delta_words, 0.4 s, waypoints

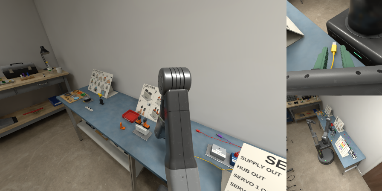R 217 618 273, 22 51 -83, -97 0 -26, 28. Base. Camera 685, 0 50 87, 100 0 0

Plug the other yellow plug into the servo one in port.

R right 15 down 47 near 38 cw 6
